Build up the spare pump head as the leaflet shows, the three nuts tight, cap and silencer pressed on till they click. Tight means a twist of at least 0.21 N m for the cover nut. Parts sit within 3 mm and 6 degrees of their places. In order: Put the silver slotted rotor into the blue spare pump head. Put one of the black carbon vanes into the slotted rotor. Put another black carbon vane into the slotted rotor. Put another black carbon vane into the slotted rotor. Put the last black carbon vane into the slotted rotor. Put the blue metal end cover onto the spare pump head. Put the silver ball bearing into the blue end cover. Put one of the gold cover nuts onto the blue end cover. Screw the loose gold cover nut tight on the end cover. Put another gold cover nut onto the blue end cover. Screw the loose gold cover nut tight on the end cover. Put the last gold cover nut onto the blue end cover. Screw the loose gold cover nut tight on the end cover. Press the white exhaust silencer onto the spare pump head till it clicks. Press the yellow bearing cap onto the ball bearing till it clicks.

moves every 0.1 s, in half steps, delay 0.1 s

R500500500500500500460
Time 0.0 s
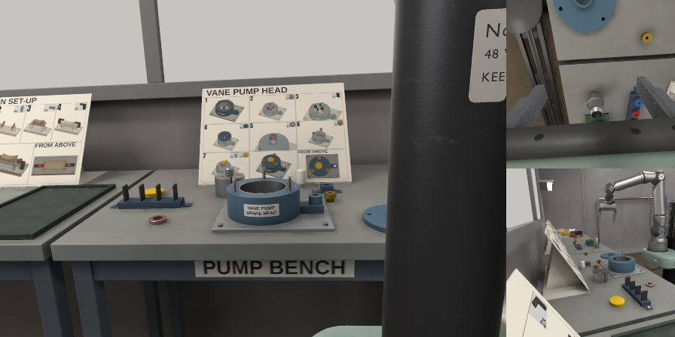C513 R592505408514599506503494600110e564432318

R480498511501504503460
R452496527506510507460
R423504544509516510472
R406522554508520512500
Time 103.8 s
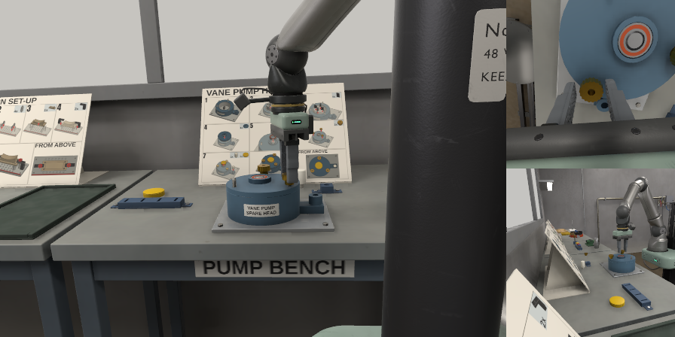C513 R517547418500600500463500593035e565444356

R500500500500384500500
R500500500500384500500
R500500500500384500500
R500500500500384500500
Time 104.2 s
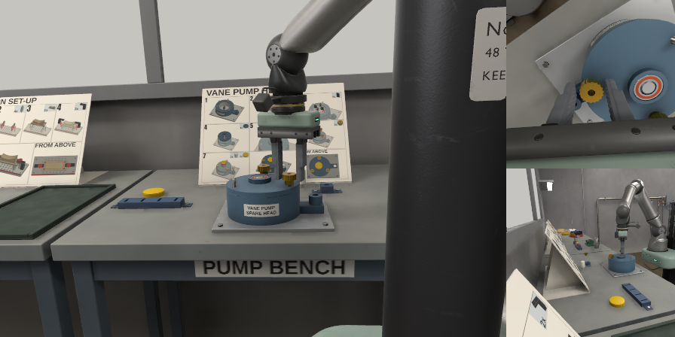C513 R517547418500600500404500529035e572447360

R500500500500384500500
R500500500500384500500
R500500500500400500500
R500500500500482500500
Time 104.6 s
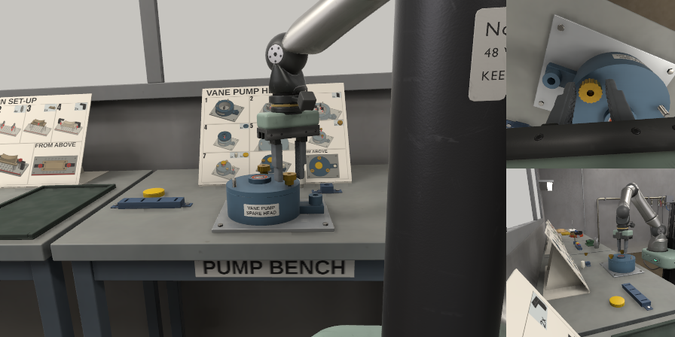C513 R517547418500600500415500448035e580451365

R500502500500568500465
R498500499500604500500
R500500500500610500500
R500500500500612500500
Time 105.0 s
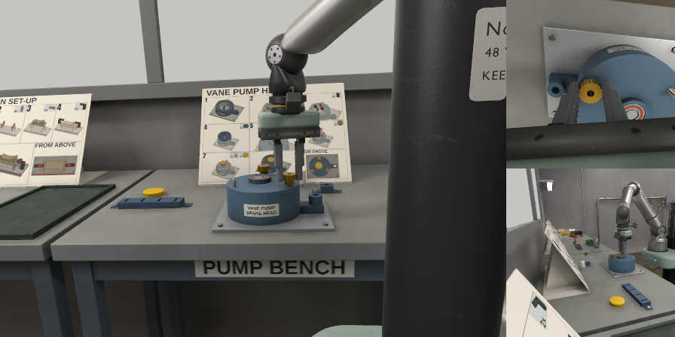C513 R517547418500600500401500511026e573447361

R500500500500612500500
R502500501500610500500
R502500501500610500500
R502500501500612500500
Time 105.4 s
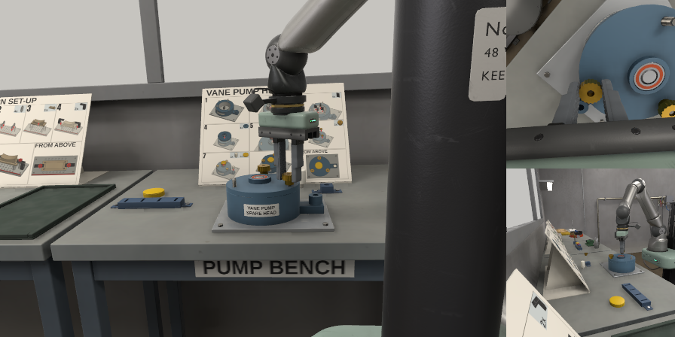C513 R517547418500600500442500582026e566444357

R503500499500612500500
R503500499500610500500
R503500499500610500500
R503500499498610499500
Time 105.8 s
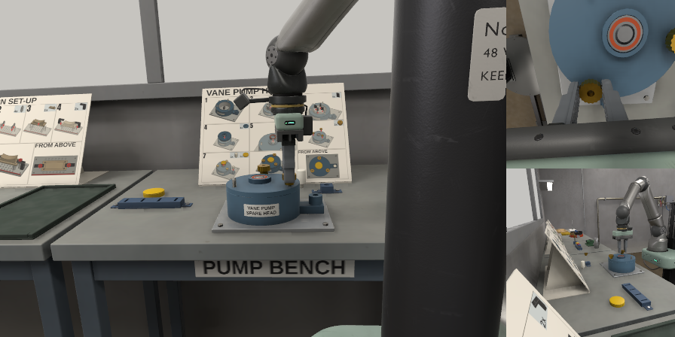C513 R517547419499600500524500597026e560443354

R503500499498612499500
R503500497498612499500
R503500497498610499500
R502500496498610499500
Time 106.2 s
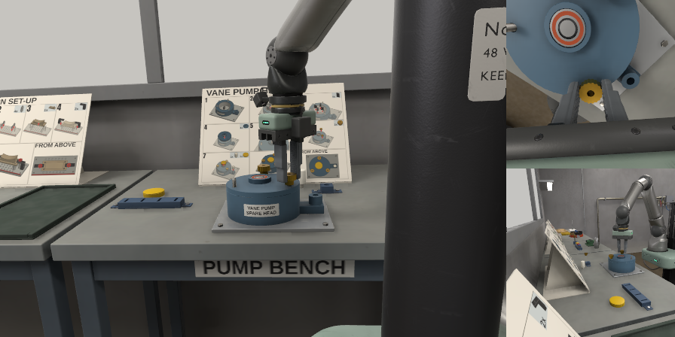C513 R517547419500600501589500546026e555442351

R502500496498610499500
R502500496498610499500
R502500496498610499500e489500495
R502500496498612499500
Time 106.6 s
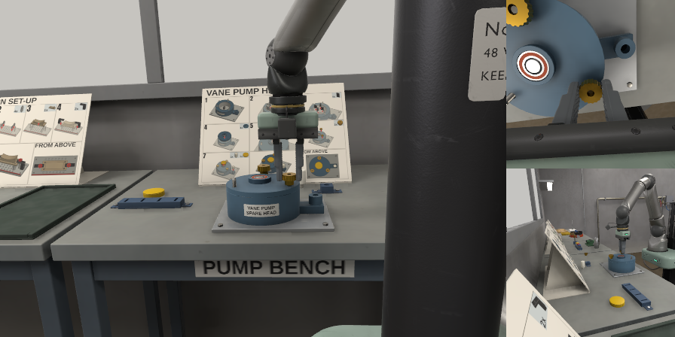C513 R517547419500600501593500464026e552441350

R500500496500610500500
R499500497500610500500
R499500497499612502500
R499500497499610502500
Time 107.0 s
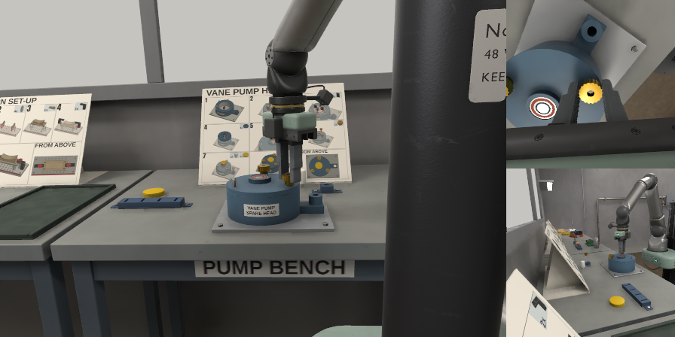C513 R517547419500600500534500406026e548441348

R499500497500610500500
R499500497500610500500
R498500499500610500500
R498500499500610500500
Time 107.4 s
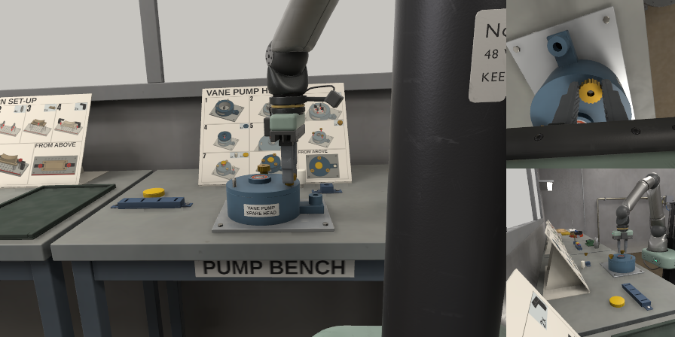C513 R517547419500600500453500412026e544441347

R498500499500604500500
R500500500500564500500
R500500500500522500500
hold
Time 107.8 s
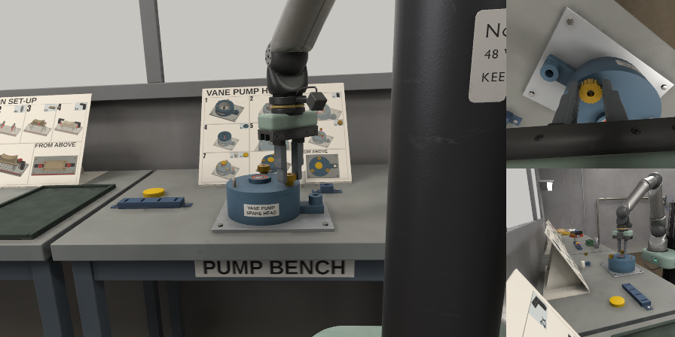C513 R517547418500600500416500446026e542441346

hold
R500500500500452500510
R500500500500404500509
R500500500500390500500
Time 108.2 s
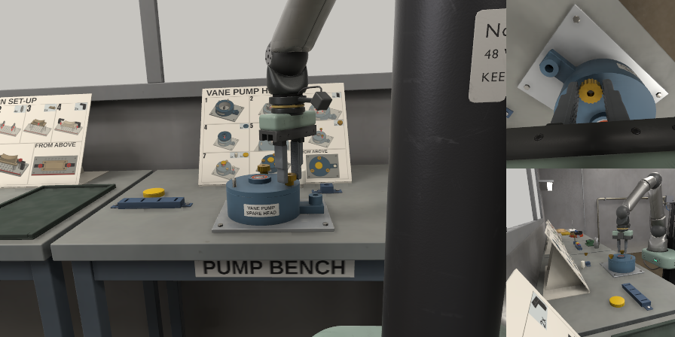C513 R517548418500600500440500420035e543441346

R500500500500390500500
R500500500500390500500
R500500500500388500500
R500500500500388500500
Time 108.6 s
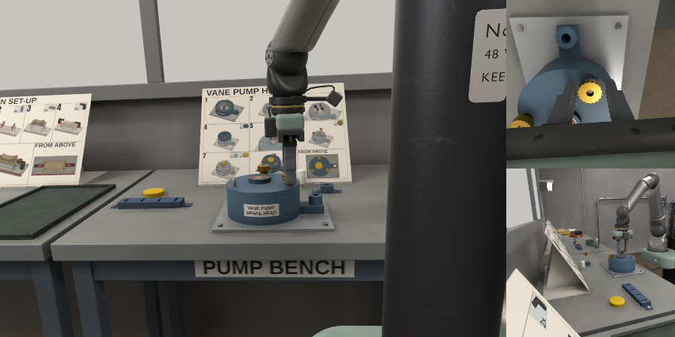C513 R517548418500600500521500402035e547441348

R500500500500390500500
R500500500498390499500
R500500500498390499500
R500500500500390500500
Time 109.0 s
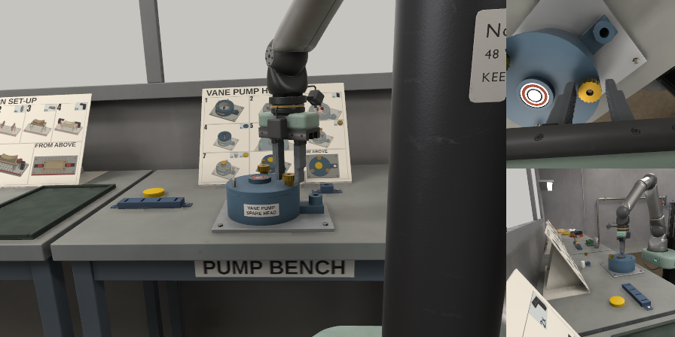C513 R517547418500600500587500451035e550441349

R500500500500390500500e526502511
R500500500500388500500
R502500501500388500500
R498500499500390500500
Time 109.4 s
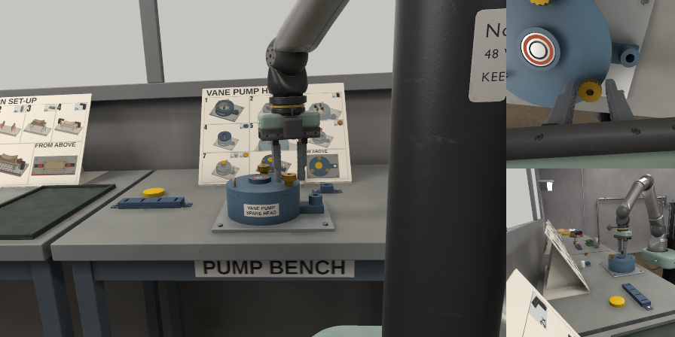C513 R517547418500600500594500533035e556442351

R500500500500390500500
R500500500500390500500
R500500500500390500500
R500502500500388500500
